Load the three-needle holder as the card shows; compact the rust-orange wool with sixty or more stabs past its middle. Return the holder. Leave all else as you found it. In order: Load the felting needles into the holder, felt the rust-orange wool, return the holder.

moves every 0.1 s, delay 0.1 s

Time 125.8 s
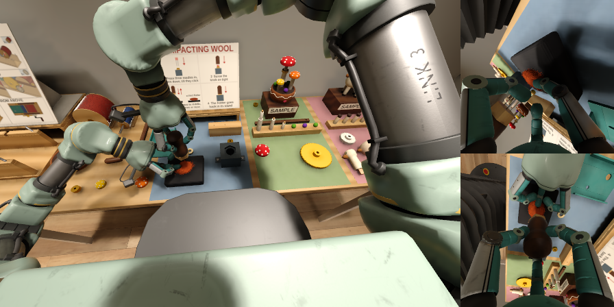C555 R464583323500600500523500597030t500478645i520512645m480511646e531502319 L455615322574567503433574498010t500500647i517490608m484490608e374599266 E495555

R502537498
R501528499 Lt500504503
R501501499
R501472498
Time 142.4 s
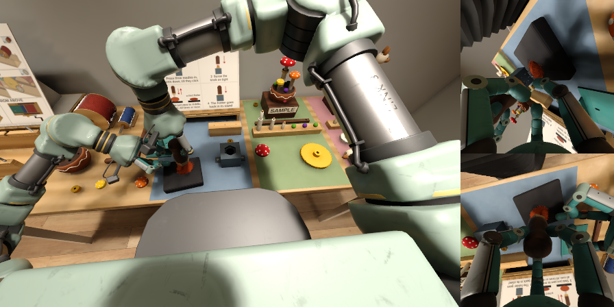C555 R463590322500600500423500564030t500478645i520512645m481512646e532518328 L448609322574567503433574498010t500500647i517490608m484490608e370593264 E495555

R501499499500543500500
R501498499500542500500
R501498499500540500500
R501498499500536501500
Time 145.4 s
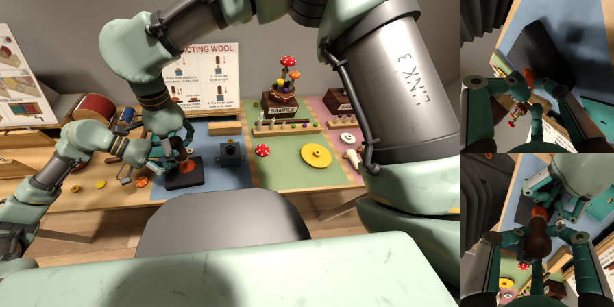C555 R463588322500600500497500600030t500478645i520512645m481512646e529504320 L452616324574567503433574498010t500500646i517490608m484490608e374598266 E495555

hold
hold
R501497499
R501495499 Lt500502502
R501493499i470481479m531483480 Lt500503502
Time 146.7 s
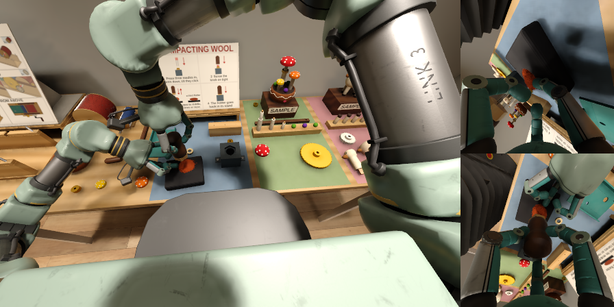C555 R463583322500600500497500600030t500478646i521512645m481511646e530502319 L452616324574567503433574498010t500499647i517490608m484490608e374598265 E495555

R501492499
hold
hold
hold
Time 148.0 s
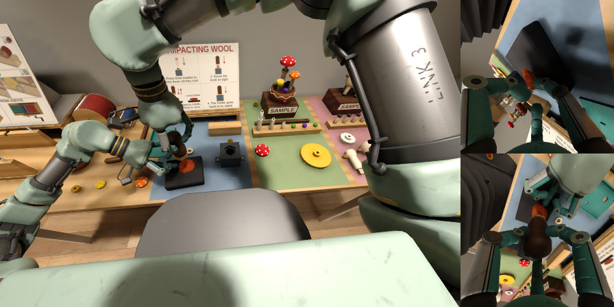C555 R463585323500600500497500600030t500478646i521512645m481511646e530502319 L452616324574567503433574498010t500501647i517490608m484490608e373598266 E495555

R501501500
R501472499
R500461499
R498469497 Lt500503501
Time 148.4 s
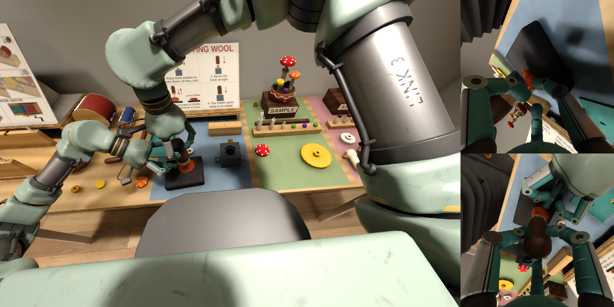C555 R463589323500600500497500600030t500477646i521512645m481511646e529505320 L452616324574567503433574498010t500500647i517490608m484490608e374598265 E495555

R497496497
R497525498
R499536499
R500528499
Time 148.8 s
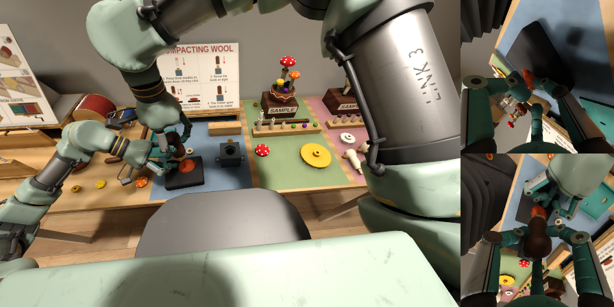C555 R462585323500600500497500600030t500478646i521512645m481511646e529503319 L452616324574567503433574498010t500500647i517490608m484490608e373598266 E495555

R501501499
R501472499
R500461500
R498469501
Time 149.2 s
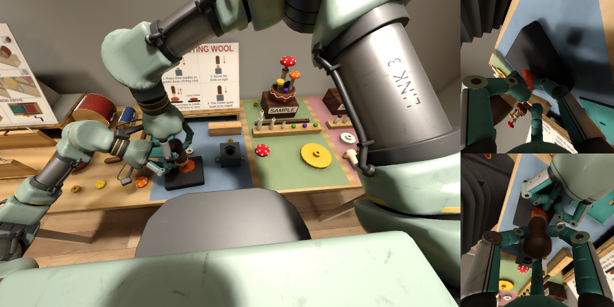C555 R462589322500600500497500600030t500477646i521512645m481511646e528505320 L452616324574567503433574498010t500500647i517490608m484490608e374598265 E495555

R498495502
R498525502
R500536500
R501528499 Lt500504502
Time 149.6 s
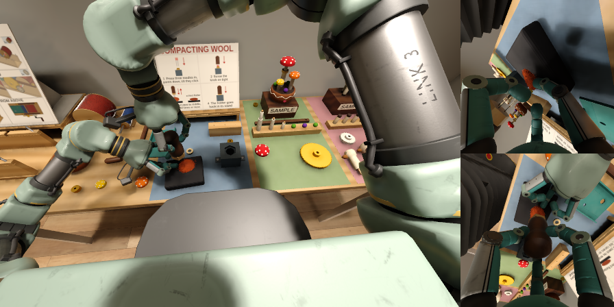C555 R461585323500600500497500600030t500478646i521512645m481511646e528503319 L452616324574567503433574498010t500500647i517490608m484490608e373598266 E495555

R501501499
R501472499
R501461500
R501469502
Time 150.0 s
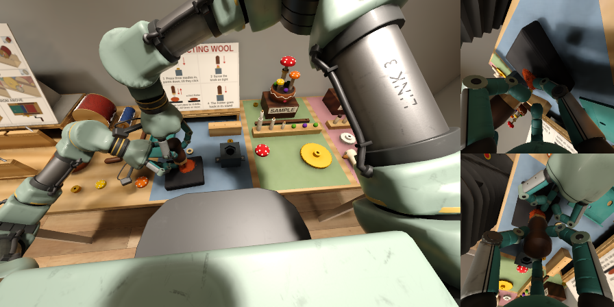C555 R461589323500600500497500600030t500477646i521512645m481511646e527505320 L452616324574567503433574498010t500500647i517490608m484490608e374598265 E495555

R501496503
R501525503500501500500
R501536501
R501528500 Lt500504501
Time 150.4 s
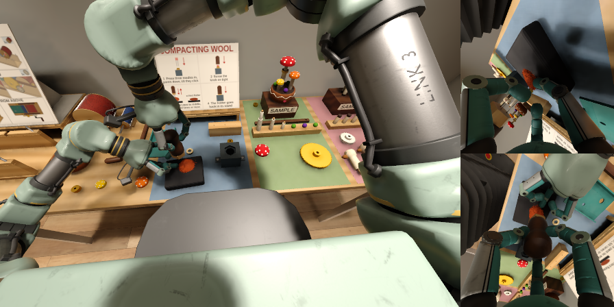C555 R461585324500600500497500600030t500478646i521512645m481511646e528503319 L452616324574567503433574498010t500500647i517490608m484490608e373598266 E495555

R501502499
R501473499
R502461499
R502469499
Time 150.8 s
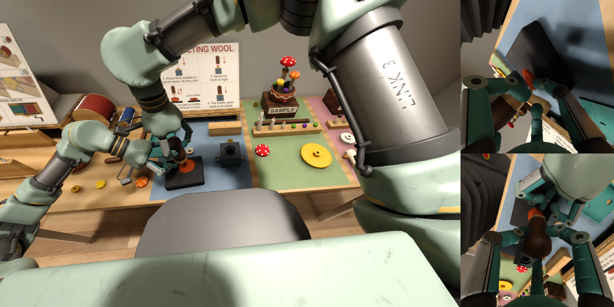C555 R461590324500600500497500600030t500477646i521512645m481511646e527506320 L452616324574567503433574498010t500500646i517490608m484490608e374598265 E495555

R502484499
Lt500504503
hold
hold
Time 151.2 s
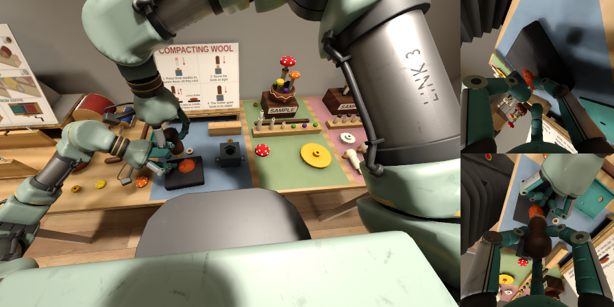C555 R461582325500600500497500600030t500478646i521512645m481511646e528502318 L452616324574567503433574498009t500500646i517490608m484490608e373598266 E495555

R502499500
R503502502
R503520502 Lt500504501
R503538501
R502537499
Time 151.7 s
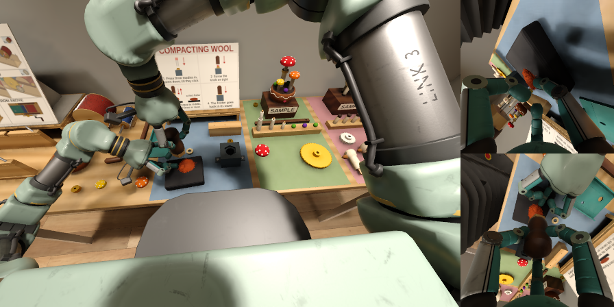C555 R461583325500600500497500600030t500478646i521512645m481511646e528503319 L452616324574567503433574498010t500500647i517490608m484490608e373598266 E495555

R501519499
R501485499 Lt500504502
R501462498
R499461496
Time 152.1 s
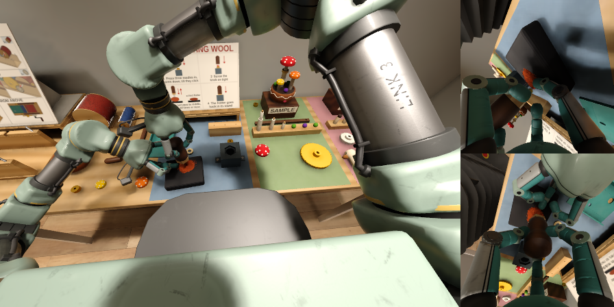C555 R462592325500600500497500600030t500478646i521512645m481511646e527507321 L452616324574567503433574498010t500500646i517490608m484490608e374598265 E495555

R498478493
R498511493
R499536496
R501537498
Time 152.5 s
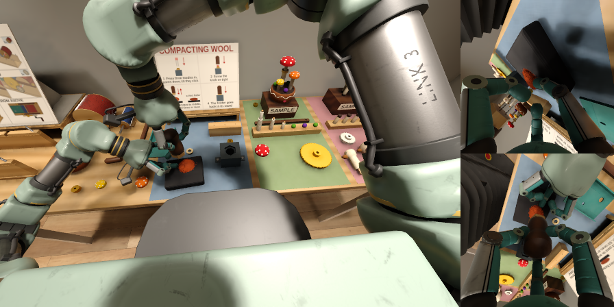C555 R461584324500600500497500600030t500478646i521512645m481511646e528502319 L452616324574567503433574498010t500500647i517490608m484490608e373598266 E495555

R501519499
R501485499
R502462498
R502461496
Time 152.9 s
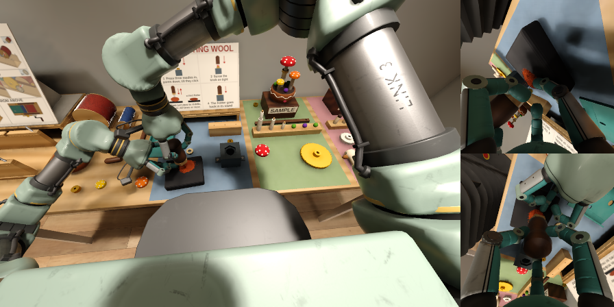C555 R461592323500600500497500600030t500478646i520512645m481511646e526507320 L452616324574567503433574498010t500500647i517490608m484490608e374598265 E495555

R503478494
R503511494
R502535497
R501536498
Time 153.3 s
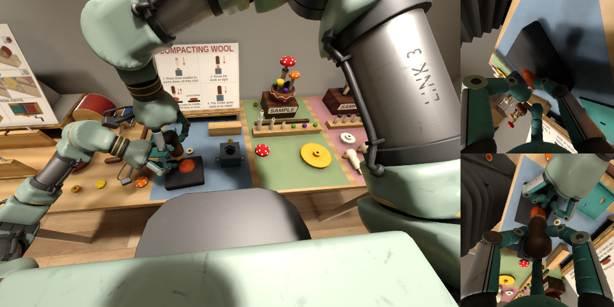C555 R461584323500600500497500600030t500478646i521512645m481511646e528502318 L452616324574567503433574498009t500500647i517490608m484490608e373598266 E495555

R501519499
R501486498
R502462499
R504461499
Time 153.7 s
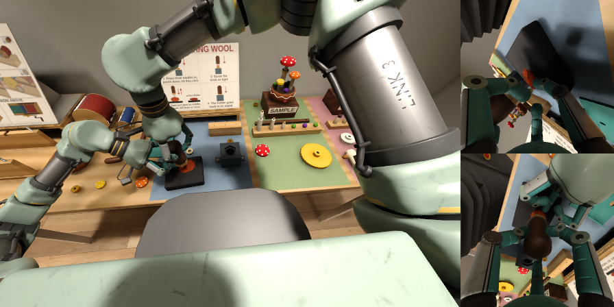C555 R461592322500600500497500600030t500478646i521512645m481511646e527506320 L452616324574567503433574498010t500500647i517490608m484490608e374598265 E495555

R507478499
R507512499
R505535499
R502537499
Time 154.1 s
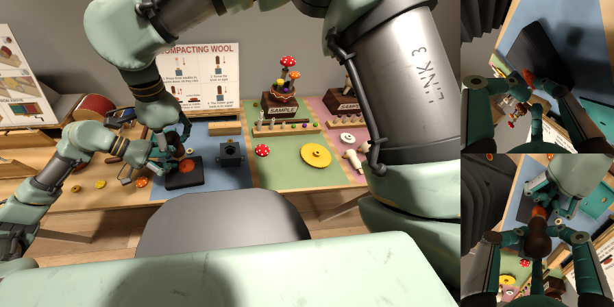C555 R462584322500600500497500600030t500478646i521512645m481511646e529501318 L452616324574567503433574498010t500500647i517490608m484490608e373598266 E495555

R501519499
R501485499
R502461499
R501461502
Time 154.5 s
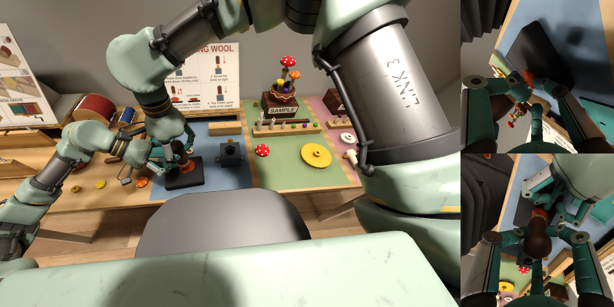C555 R463592322500600500497500600030t500478646i520512645m481511646e528505320 L452616324574567503433574498009t500500647i517490608m484490608e374598265 E495555

R500478504
R500512504
R499536502
R500537500
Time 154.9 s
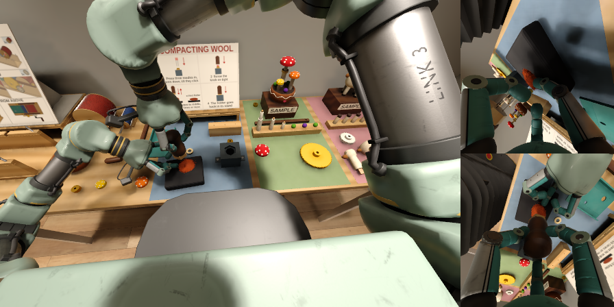C555 R462583323500600500497500600030t500478646i521512645m481511646e529502319 L452616324574567503433574498010t500500647i517490608m484490608e373598266 E495555

R501519499
R502485499
R502461499
R500461502
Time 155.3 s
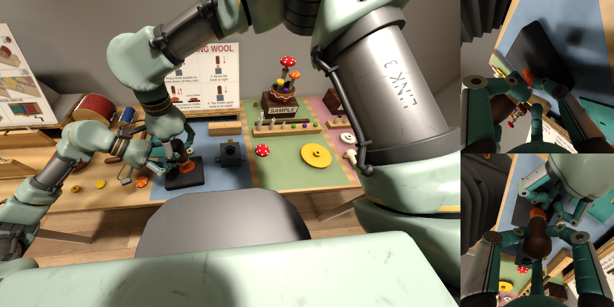C555 R462592323500600500497500600030t500477646i520512645m481511646e528506321 L452616324574567503433574498009t500500647i517490608m484490608e374598265 E495555

R500478503
R500512503
R500536502
R501537500
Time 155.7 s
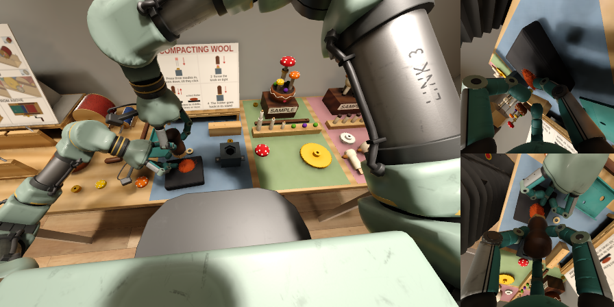C555 R462583325500600500497500600030t500478646i521512645m481511646e529502319 L452616324574567503433574498010t500500647i517490608m484490608e373598266 E495555

R501518499
R501485499
R501462497
R501461494
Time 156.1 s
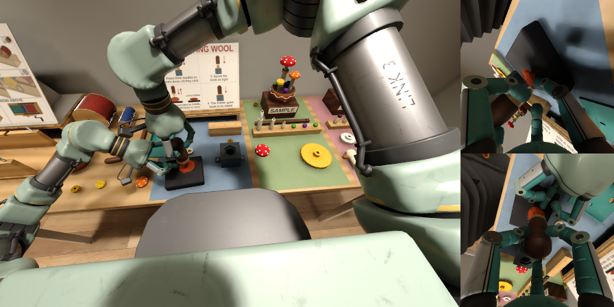C555 R462592325500600500497500600030t500477646i520512645m481511646e528507321 L452616324574567503433574498009t500500647i517490608m484490608e374598265 E495555

R501478489
R501512490
R501536494
R501536497
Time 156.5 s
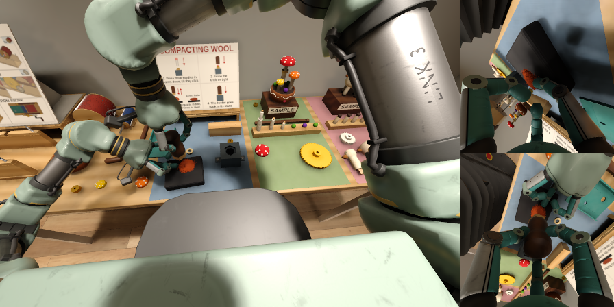C555 R462584323500600500497500600030t500478646i521512645m481511646e529502318 L452616324574567503433574498010t500500647i517490608m484490608e373598266 E495555

R501518499
R501485499
R501462499
R499461500
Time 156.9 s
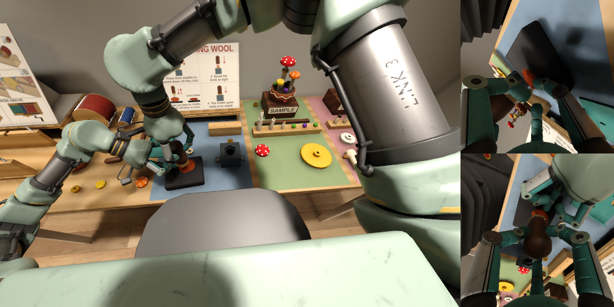C555 R462592322500600500497500600030t500478646i520512645m481511646e527506320 L452616324574567503433574498010t500500647i517490608m484490608e374598265 E495555

R497478502
R497512502
R497536501
R500537500
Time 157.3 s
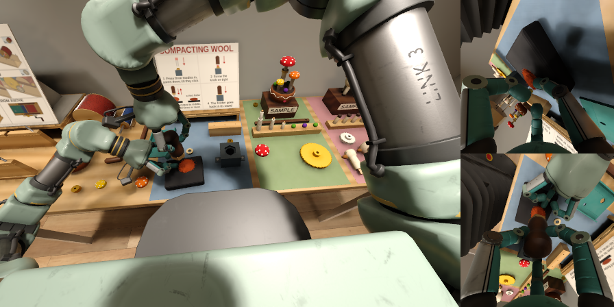C555 R461584323500600500497500600030t500478646i521512645m481511646e528502318 L452616324574567503433574498010t500500647i517490608m484490608e373598266 E495555

R501518499
R501485499
R502462499
R502462502
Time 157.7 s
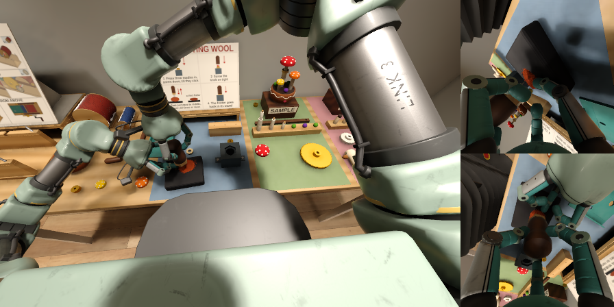C555 R461592323500600500497500600030t500478646i521512645m481511646e526506320 L452616324574567503433574498010t500500647i517490608m484490608e374598265 E495555

R502479504
R501512504t500524488m532484480
R501535502
R501536500
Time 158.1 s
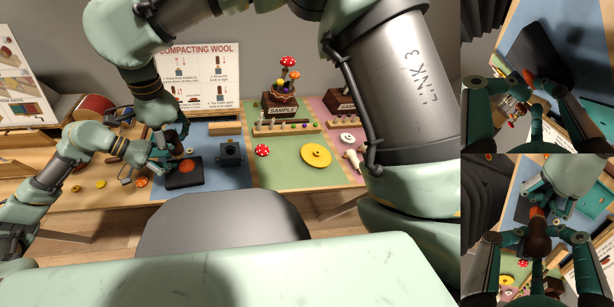C555 R461584324500600500497500600030t500478646i521512645m481511646e528503319 L452616324574567503433574498010t500500647i517490608m484490608e373598266 E495555

R501518499
R501485499
R502462499
R501461499
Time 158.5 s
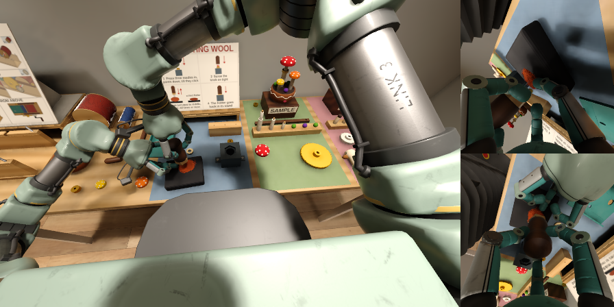C555 R461592324500600500497500600030t500478646i521512645m481512646e527507321 L452616324574567503433574498009t500500647i517490608m484490608e374598265 E495555

R501475498
hold
hold
hold
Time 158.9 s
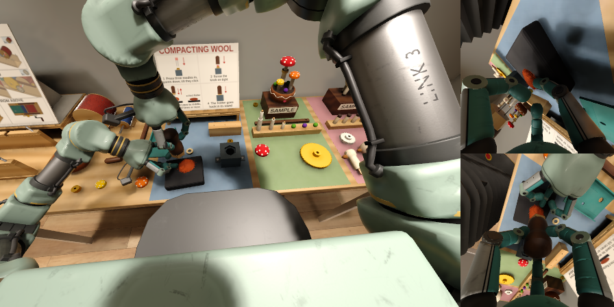C555 R461582324500600500497500600030t500478646i521512645m481512646e528502318 L452616324574567503433574498009t500500647i517490608m484490608e373598266 E495555

hold
R503498503
R504501506
R504519506
R503537503
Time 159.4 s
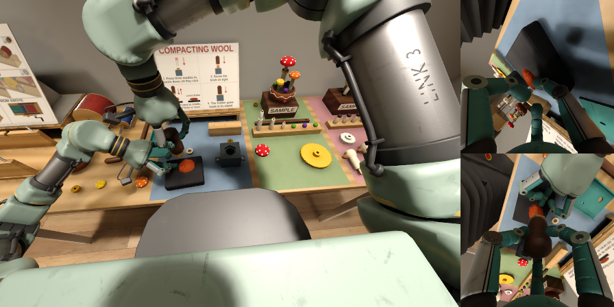C555 R461582325500600500497500600030t500478646i521512645m481512646e528502319 L452616324574567503433574498009t500500647i517490608m484490608e374598266 E495555

R502537500
R501519499
R501485499
R501462498
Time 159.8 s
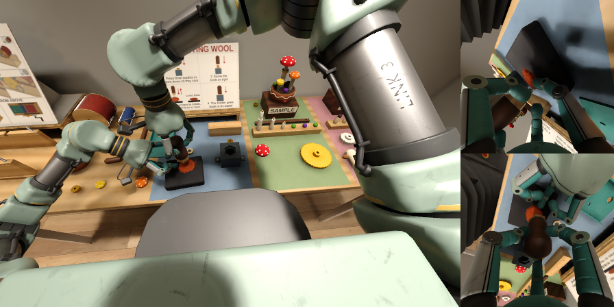C555 R462592326500600500497500600030t500478646i521512645m481512646e527508321 L452616324574567503433574498010t500500647i517490608m484490608e374598265 E495555

R499461497
R497478494
R497511495 Lt500503502
R498536496
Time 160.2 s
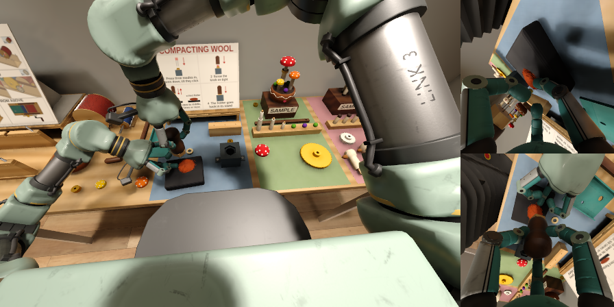C555 R461583326500600500497500600030t500478646i521512645m481512646e528502319 L452616324574567503433574498010t500500647i517490608m484490608e373598266 E495555

R500537498
R501518499
R501485499
R502462498 Lt500504502
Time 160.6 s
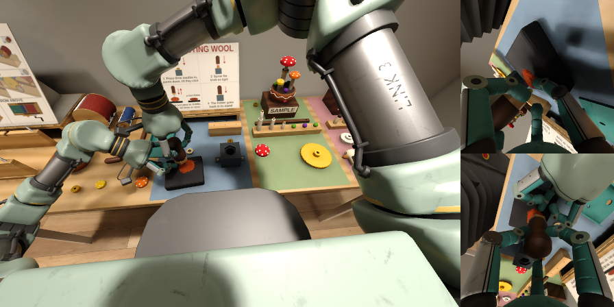C555 R460592325500600500497500600030t500478646i521512645m481512646e526507321 L452616324574567503433574498010t500500647i517490608m484490608e374598265 E495555

R501461495
R501478492
R501512493
R501536496 Lt500503501
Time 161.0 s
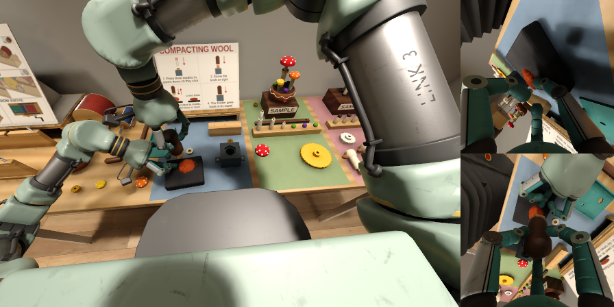C555 R460583324500600500497500600030t500478646i521512645m481512646e528502318 L452616324574567503433574498010t500500647i517490608m484490608e373598266 E495555

R501536498
R501518499
R501485499 Lt500504501
R502462498
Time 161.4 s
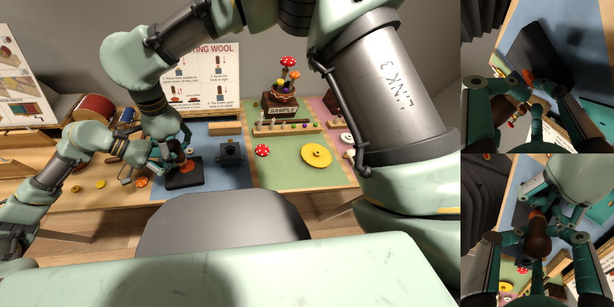C555 R460592323500600500497500600030t500478646i521512645m481512646e526507320 L452616324574567503433574498010t500499647i517490608m484490608e374598265 E495555

R503461497
R505479494
R505512495
R503536497
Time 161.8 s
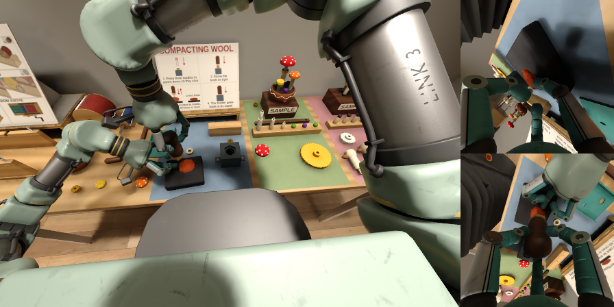C555 R461583323500600500497500600030t500478646i521512645m481512646e528501318 L452616324574567503433574498010t500500646i517490608m484490608e373598266 E495555

R502536499
R501519499 Lt500504502
R501485499
R502461498
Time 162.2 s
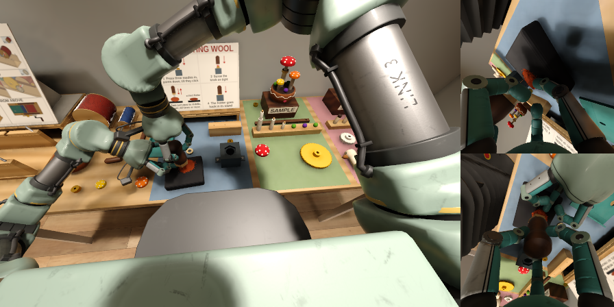C555 R461592322500600500497500600030t500478646i521512645m481512646e527506320 L452616324574567503433574498010t500500646i517490608m484490608e374598265 E495555

R504461499
R507479499
R507512499 Lt500504502
R505535500
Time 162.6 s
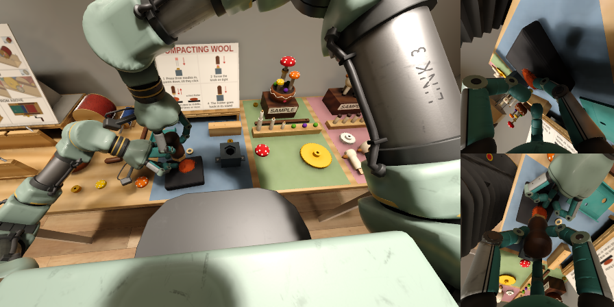C555 R462583322500600500497500600030t500478646i521512645m481512646e529501318 L452616324574567503433574498010t500500646i517490608m484490608e373598266 E495555

R502536499
R501519499
R501485498
R502461499
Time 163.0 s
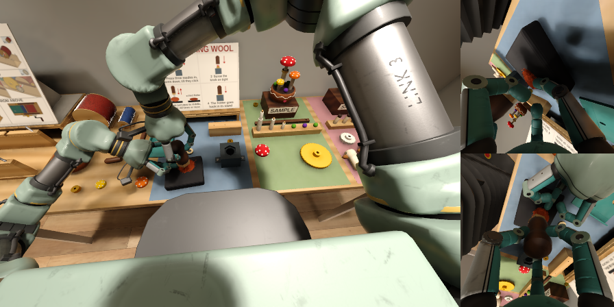C555 R463593322500600500497500600030t500478646i521512645m481512646e528506320 L452616324574567503433574498010t500500646i517490608m484490608e374598265 E495555

R504461501i470481480m531483479
R506479502
R506512502 Lt500504502
R504535501
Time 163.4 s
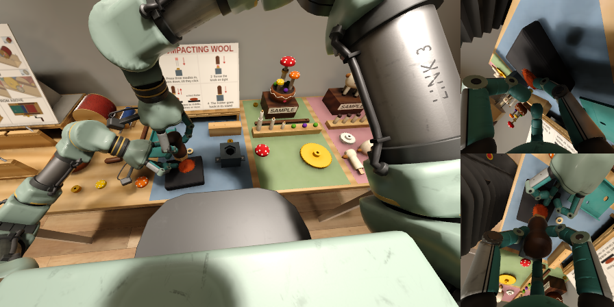C555 R464583322500600500497500600030t500478646i521512645m481511646e530501318 L452616324574567503433574498010t500500647i517490608m484490608e373598266 E495555

R502536500
R501519499
R501485499
R501462499
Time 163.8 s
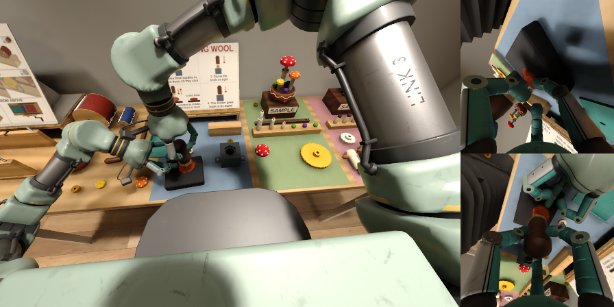C555 R464592323500600500497500600030t500478646i521512645m481511646e529506321 L452616324574567503433574498009t500500647i517490608m484490608e374598265 E495555

R498461499
R494478499
R495512500 Lt500503502
R496536500
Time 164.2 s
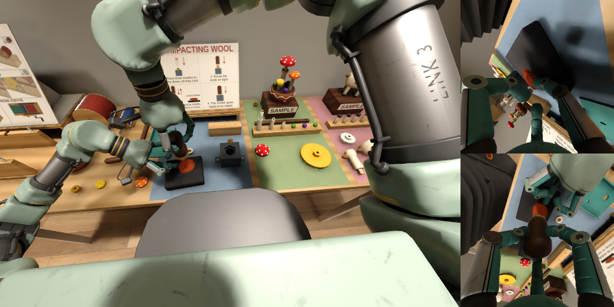C555 R464583323500600500497500600030t500478646i521512645m481511646e530501318 L452616324574567503433574498010t500500647i517490608m484490608e373598266 E495555

R500537500
R501518499
R502484499 Lt500504501
R501461498
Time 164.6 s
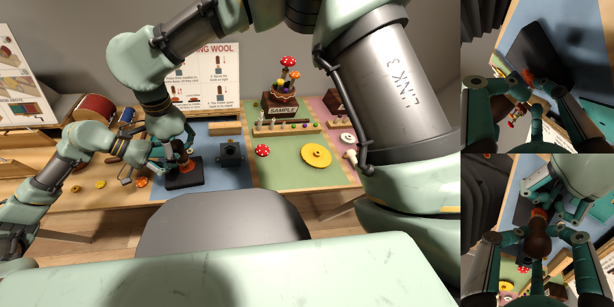C555 R463593323500600500497500600030t500478646i521512645m481511646e528506321 L452616324574567503433574498010t500500647i517490608m484490608e374598265 E495555

R498461498
R495479498
R495513498
R497536499
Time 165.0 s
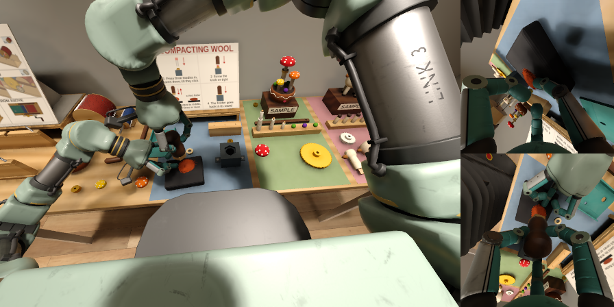C555 R462583323500600500497500600030t500478646i521512645m481511646e529501318 L452616324574567503433574498010t500500647i517490608m484490608e373598266 E495555

R500536499
R501518499
R501485498
R501462499 Lt500504502
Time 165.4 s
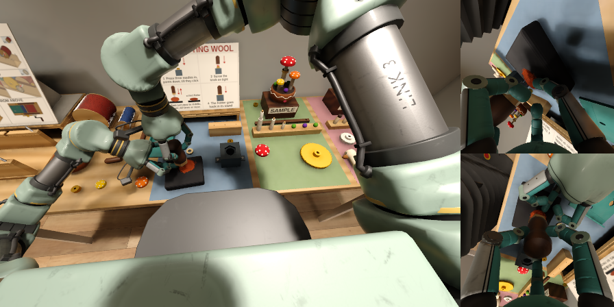C555 R461592322500600500497500600030t500478646i521512645m481511646e526506320 L452616324574567503433574498010t500500646i517490608m484490608e374598265 E495555

R501461504
R502479508
R502512509
R501536506
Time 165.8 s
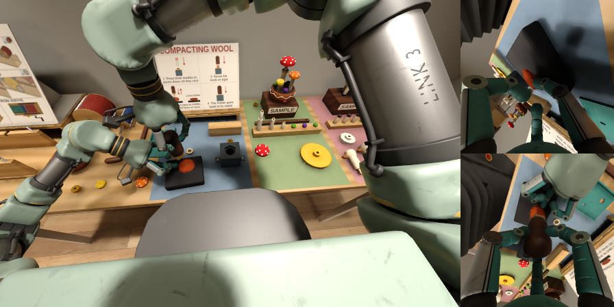C555 R461583324500600500497500600030t500478646i521512645m481511646e528502318 L452616324574567503433574498010t500500647i517490608m484490608e373598266 E495555

R501536502 Lt500503502
R501518499
R501485498
R502462498
